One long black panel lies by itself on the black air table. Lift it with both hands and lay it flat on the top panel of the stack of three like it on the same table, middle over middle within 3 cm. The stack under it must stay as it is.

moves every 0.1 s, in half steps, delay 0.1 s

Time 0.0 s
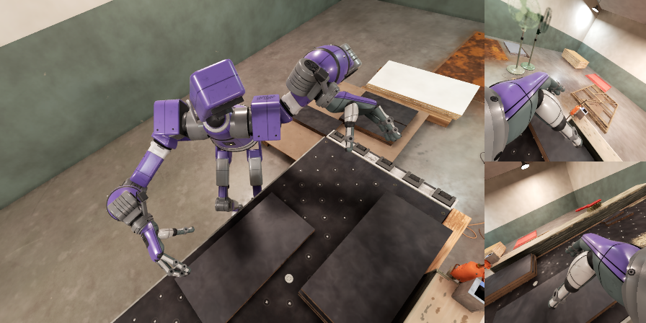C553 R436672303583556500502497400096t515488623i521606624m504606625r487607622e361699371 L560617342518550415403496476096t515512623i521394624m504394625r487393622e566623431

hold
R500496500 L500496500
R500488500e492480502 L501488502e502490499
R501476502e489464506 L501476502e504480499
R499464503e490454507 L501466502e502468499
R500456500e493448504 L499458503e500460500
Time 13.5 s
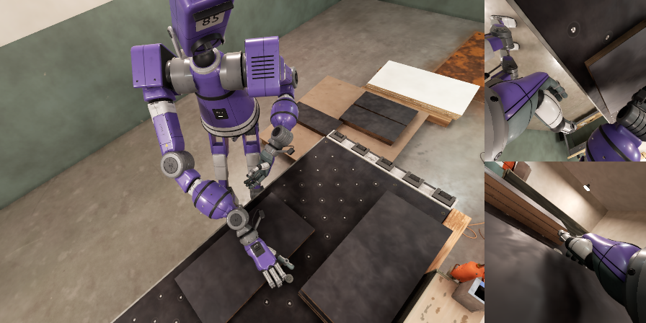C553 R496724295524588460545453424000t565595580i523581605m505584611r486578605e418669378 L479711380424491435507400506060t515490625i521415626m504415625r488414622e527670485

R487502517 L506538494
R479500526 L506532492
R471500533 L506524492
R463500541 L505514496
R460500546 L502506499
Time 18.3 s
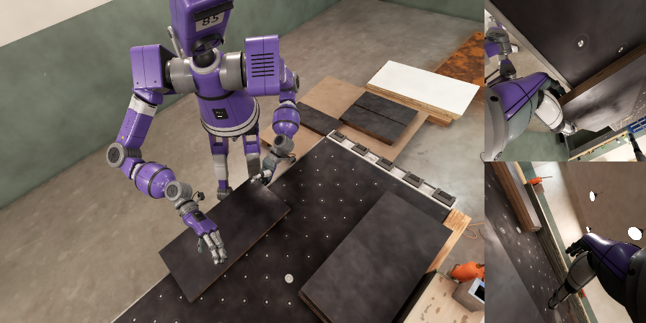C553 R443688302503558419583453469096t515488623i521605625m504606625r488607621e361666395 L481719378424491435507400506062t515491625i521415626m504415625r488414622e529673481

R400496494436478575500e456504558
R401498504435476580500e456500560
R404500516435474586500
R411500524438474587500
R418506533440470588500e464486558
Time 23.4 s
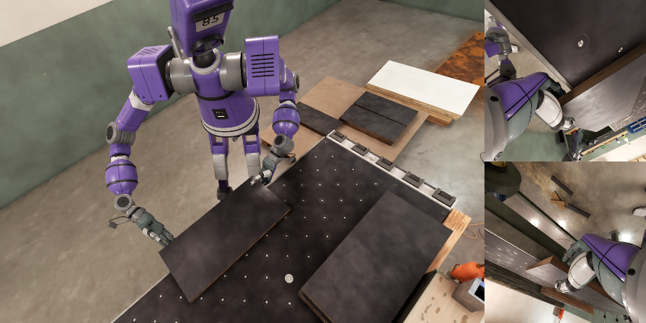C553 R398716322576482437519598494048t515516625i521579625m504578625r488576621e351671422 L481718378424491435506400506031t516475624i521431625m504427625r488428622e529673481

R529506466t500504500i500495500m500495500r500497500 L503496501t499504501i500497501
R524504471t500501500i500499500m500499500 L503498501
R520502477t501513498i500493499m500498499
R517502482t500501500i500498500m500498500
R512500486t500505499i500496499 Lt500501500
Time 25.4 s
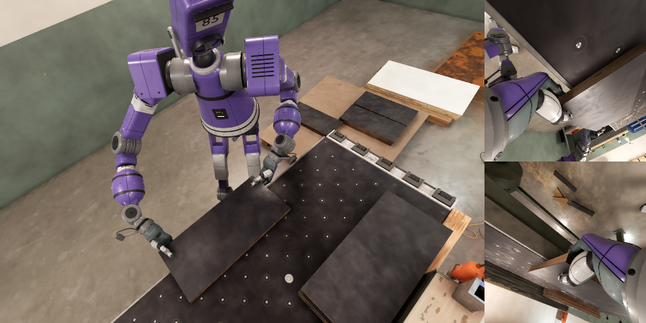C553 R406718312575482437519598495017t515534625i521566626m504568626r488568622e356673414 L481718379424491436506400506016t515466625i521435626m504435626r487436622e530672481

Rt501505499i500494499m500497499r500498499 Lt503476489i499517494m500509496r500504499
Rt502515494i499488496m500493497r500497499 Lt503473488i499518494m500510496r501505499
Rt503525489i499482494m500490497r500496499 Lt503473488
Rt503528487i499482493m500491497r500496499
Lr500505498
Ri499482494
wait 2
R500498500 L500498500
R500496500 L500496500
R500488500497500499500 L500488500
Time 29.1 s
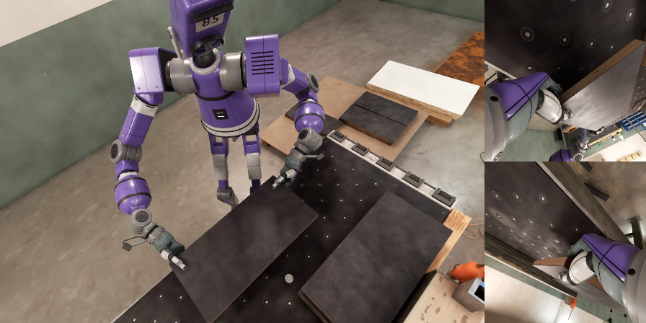C553 R431696294574474438523597488015t515536624i521565626m504566625r487566621e366669395 L506696361424491436507400505012t516464624i521436626m503437625r487438621e549670467

R594488478 L594490478
R594492487 L594494487498498501500
R598492490 L598496490t498475489
R599492489 L598496490
R596492490t502527488i499480493 L596494490
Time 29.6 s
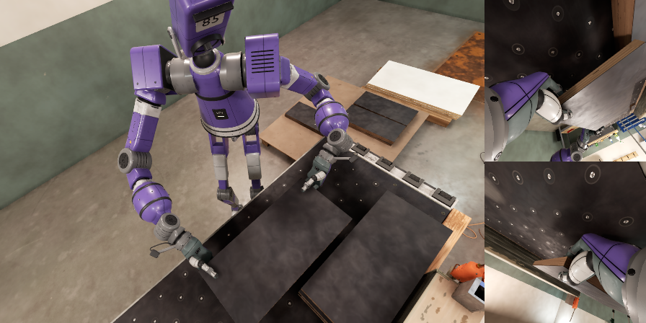C553 R457695288574474438523597488015t515536624i521565626m504566625r487566621e380668383 L533695355424491436507400506012t516464624i521436626m503437625r487438621e557667461

R597494496 L597496494
R597494501 L596498499
R596496505e569494478 L594498506
R597496509e574496487 L595498509
R595496514e577506498 L594500512500498500500
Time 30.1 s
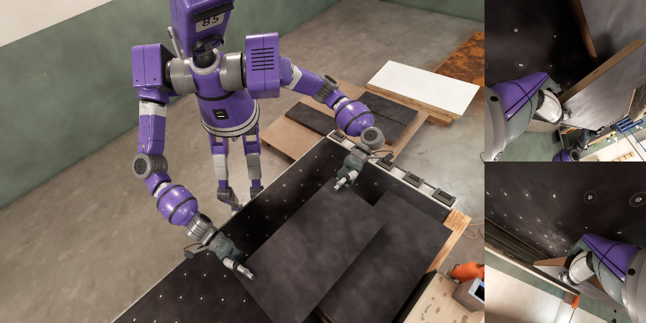C553 R484695287574474438523596488015t515536624i521565626m504566625r487566621e399666376 L559694354424491436507400506012t515464624i521436626m503437625r487438621e563664453

R598498517e583510503 L597500515
R589500516499500496500e576500501 L589500516
R585498515e572486496 L584500513
R569500512e561480495 L566504510
R552506511499500498500e549482497 L549508509
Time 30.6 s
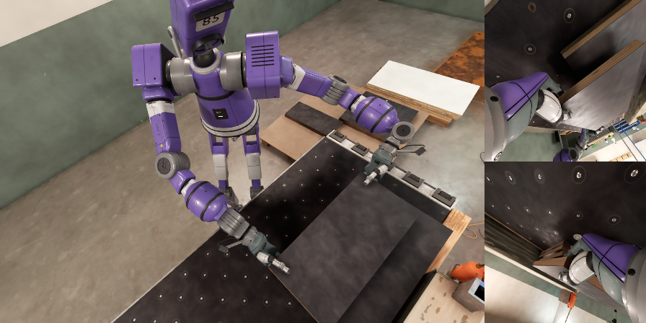C553 R509695291574474438524597488015t515536624i521565626m504566625r487566621e420664375 L584695358424491435507400506012t515464624i521436626m503437625r487438621e570659442

R532512509502498499500e535484497 L530512507i499520492m501509497
R516514505502500499500e524486497 L514516504
R505520503503500501500e516490497 L504522501
R501520502505500503500e512490498 L500522500
R499518503505500503500 L497522499
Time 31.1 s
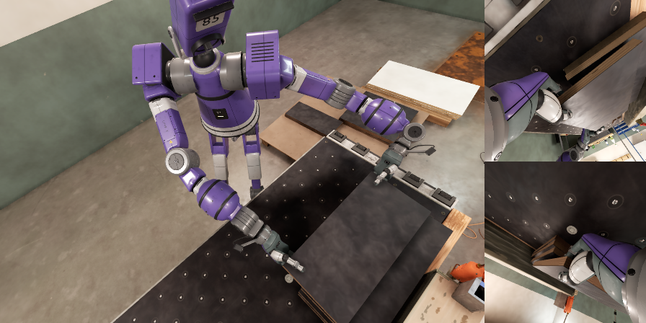C553 R516700292576479438520598492014t515536624i521565626m504566625r487566621e427660374 L591700359424491435507400506012t515464624i521436625m504437625r487438621e570659436

R499512503506500504500 L500518500
R499510503506500504500 L500514500
R501508502505500503500 L498510501
R501506502 L498506501
R499504503503500503500t502520492i499485495m501493498r500497499 L500504500t499480492i499514495m501507497r501502500
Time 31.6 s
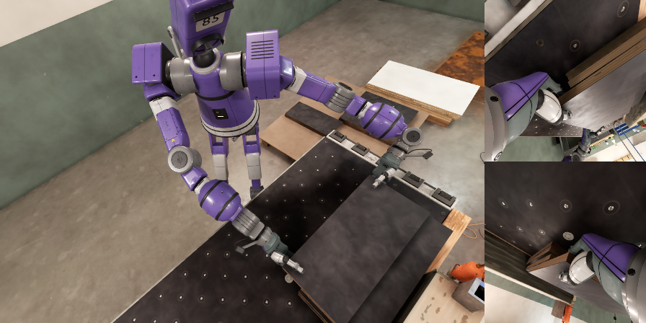C553 R516704292576485437517599497013t514537624i521564626m504566625r487567621e429659374 L590704359424491435507400506012t514464624i521437625m504437625r487437621e570660434

Rt501507498i500495499m500498500r500499500 Lt500493498i500505499m500502499r500501500
Rt500499500i500501500m500501500r500501500 Lt501500500i500499500m500499500r500499500
R500502500t500499500i500502500m500502500 Lt500501500i500498500m500499500
Rt500499500i500502500m500502500r500502500 Lt500501500i500498500m500498500r500498500
Rt500499500i500503500m500503500r500503500 Lt500502500i500498500m500498500r500497500
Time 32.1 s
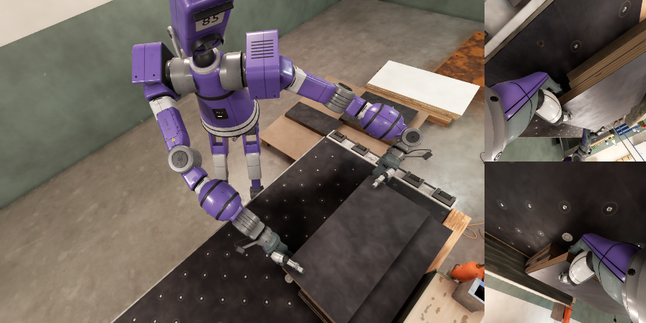C553 R516704292576487437515599498018t514534624i521566626m504568626r487568622e429658374 L591705359425491435507400506016t514467624i521435625m504435625r487436621e570660434

Rt500493500i500505500m500505500r500506500 Lt500507500i500495500m500494500r500494500
Rt501487500i500506500m500506500r500507500 Lt501514500i500489500m500490500r500490500
Ri500503500m500503500r500504500 Lt501513500i500489500m500490500r500490500
Rt501494500m500500499r501500500 Li500494500m500494500r500494500
Rm500498499r500497500 Lt500504500
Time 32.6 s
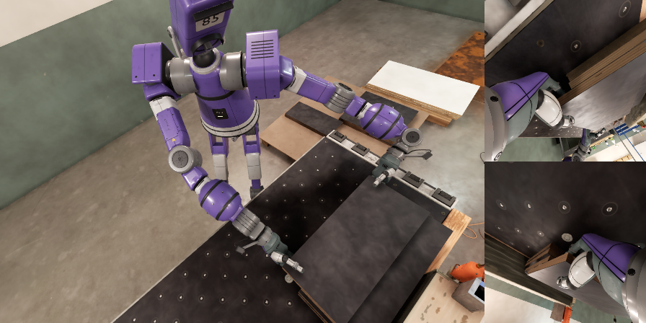C553 R516705292576487437515599498036t514522624i521572626m504574626r487575622e429658374 L590705359425491435507400506041t515480624i522424625m504425625r487425621e570660434

Ri500500499r500497500
Rm500499500
hold
hold
R494498506 L494500506500498500500t500502500i499498500m500498500r500497500
R487500517501500502500 L487500517500496500500t500504500i499496500m500496500r500495500
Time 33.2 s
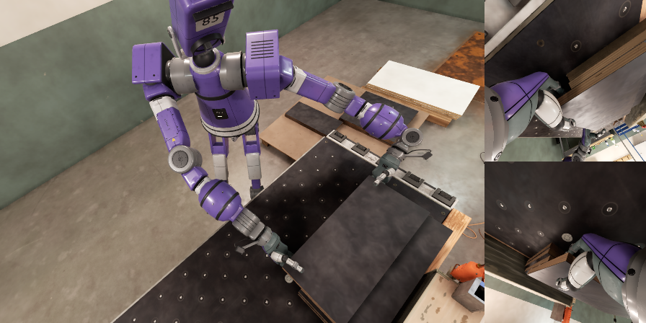C553 R516704292576487437515599498035t515522624i521572625m504572625r487572622e427659373 L590705359425491435507400506044t515482624i522424625m504424625r487424621e569661435

R476502529503498501500e442520497 L478502530500494500500t500504500
R468500538503498501500e430530505 L472504538500492500500m500496500
R462498544501500504500e428540517 L468504546500490500500m500496500
R461496542e433538521 L467504548500488500500m499495500
R467492536501500502500 L469500539501486502500
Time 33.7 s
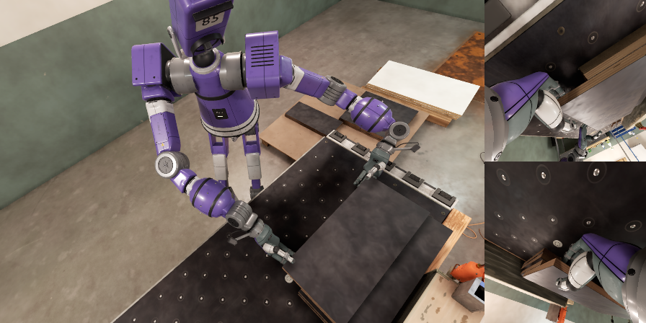C553 R507704302577490437513599500035t515522624i521572625m504572625r487572622e410667376 L584705368430491429506400507050t515486624i521420625m505422626r487419621e563663454

R475488527501500504500 L473492527501484502500m499494499
R488482514504500505500 L476478512500480500500
R497478503504500505500 L482466497498476501500m500499500
R500478500 L487468492498480501500m500502500
R502484499501498504500 L489476493500484500500m500503501
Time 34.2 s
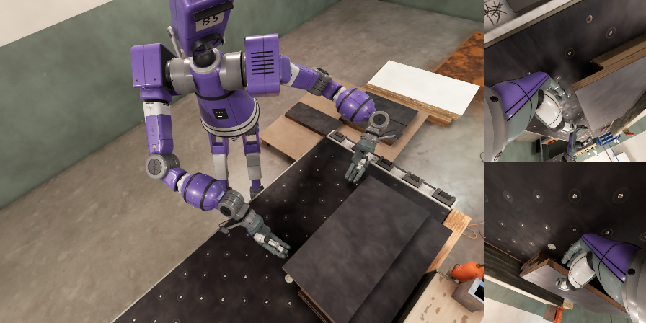C553 R503700306577495436509600502035t515522624i521572625m504572625r487572622e404668377 L578699372444491418505400507053t515487624i521420625m504417625r487419621e555663469

R501492497 L494488496
R503496497 L499496496
R509500489 L509500489
R522500476 L522500476
R541498457502500499500e559460473 L540498454
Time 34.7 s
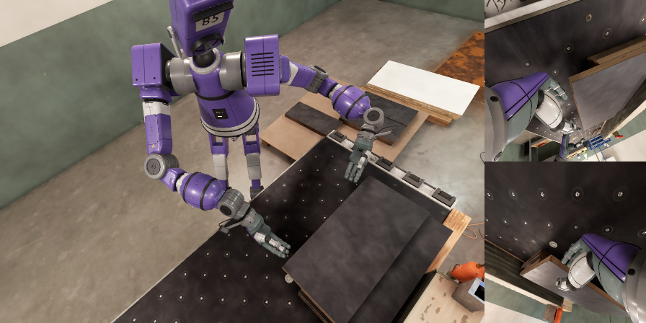C553 R504699304577496437508600503035t515522624i521572625m504572625r487572622e407665374 L578697369448492415504400507052t515487624i521420625m504419626r487419621e556663468

R554496441e584438467 L554494439
R558492433 L558492433i501500500
R549494442i500500501 L551494442
R527494466 L529496467
R507498489500502500500 L510498491500498500500i501500500
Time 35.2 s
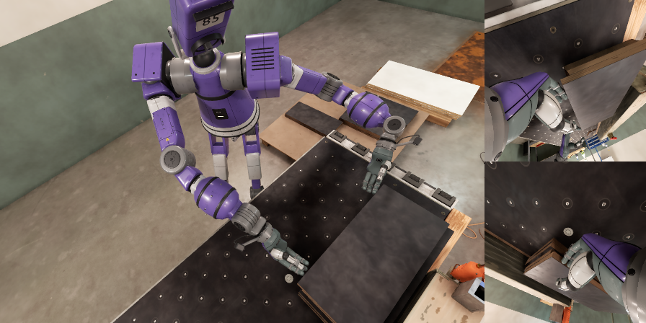C553 R518697290578496437508600504035t515522624i521572625m504572625r487572622e430652371 L591695354448491415504400507052t515487624i520420625m504419626r487419621e566662451

R493500504 L496500506i501500500
R488502510 L488500510
R492502507 L492500509
hold
hold
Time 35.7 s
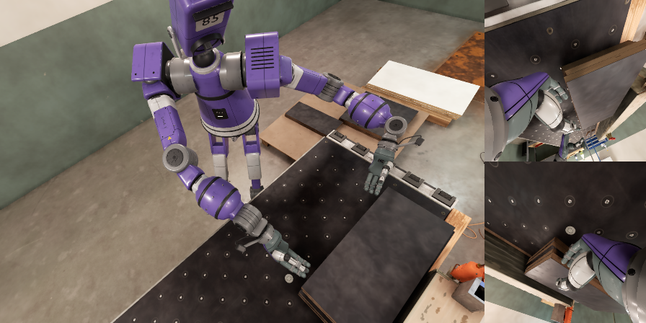C553 R516697291577496436508600503035t515522624i521571626m504572625r487572622e427653370 L590695355449491415504400507052t515487624i522420625m504419626r487419621e565662453

hold
R492498507 L492498507
R485492518t500497500i500503499m500502500r500503500 L485494518t500503500i499497500m500498500r500498500
R472482532t500492500i500508499m500508500r500508500 L472482532t500505500i499495500m500495500r500495500
R462468544t500487500i500513500m500513500r500513500e415508491 L462468544
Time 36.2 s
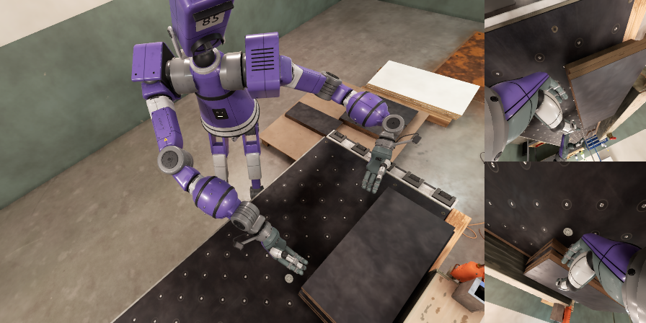C553 R513695295577496436508600504040t515519624i521574625m504574625r487575622e419655369 L587693359449491415504400507056t515489624i521417625m504418626r487417621e563662458

R456454552t500489500i500511500m500511500r500511500 L456454552i500497500
R454446554 L454446553
R460454546 L460454544
R469464535 L469464535
R485480518 L485480519
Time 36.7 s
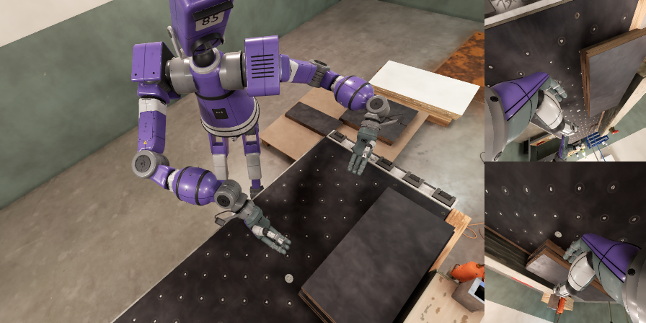C553 R502683308577496436508600503062t515509624i521585625m504585625r487586622e399656369 L576681372449492414504400507062t515491624i521415625m504415626r487414621e555658475

R496492508 L496492506
L500500500
hold
hold
hold
